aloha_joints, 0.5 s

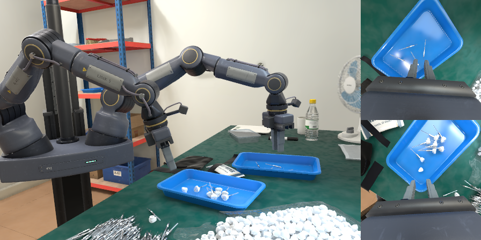R joints -40 70 10 64 -20 49 -21, 456 257 847, 6 26 -96, 98 -22 0, 28. L joints 47 51 10 43 -25 72 -133, 476 654 842, 0 5 -100, 100 -9 0, 17. Torso joints 468. Camera 1225 -54 1123, -90 41 -17, 42 91 -4
[0.829, 0.887, 0.172, 0.748, -0.442, 1.256, -2.316, 0.15, -0.706, 1.218, 0.177, 1.114, -0.352, 0.859, -0.358, 0.26, 0.468]

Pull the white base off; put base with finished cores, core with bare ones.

done
